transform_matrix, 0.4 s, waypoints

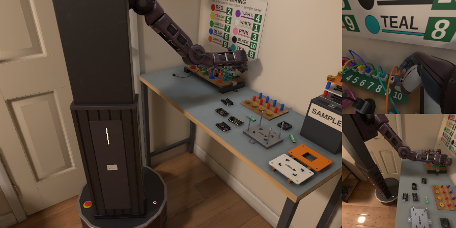R 311 -651 882, 57 30 -76, 48 -88 1, 3, tips 15 27 90, 16 49 91, 5 37 53, -8 36 46, -18 35 43. Base. Camera -1058 -228 1446, 85 -4 -53, -4 -100 1
matrix: 0.665 0.483 0.569 0.311 0.376 -0.875 0.304 -0.651 0.645 0.012 -0.764 0.882; gripper: 0.003; thumb: 0.015 0.027 0.090; index: 0.016 0.049 0.091; middle: 0.005 0.037 0.053; ring: -0.008 0.036 0.046; little: -0.018 0.035 0.043
base: 0.000 0.000 0.000

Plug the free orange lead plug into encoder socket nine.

matrix: 0.693 0.490 0.529 0.318 0.368 -0.871 0.325 -0.646 0.620 -0.031 -0.784 0.877; gripper: 0.000; thumb: 0.015 0.034 0.087; index: 0.017 0.041 0.086; ring: -0.008 0.037 0.046; little: -0.018 0.034 0.043
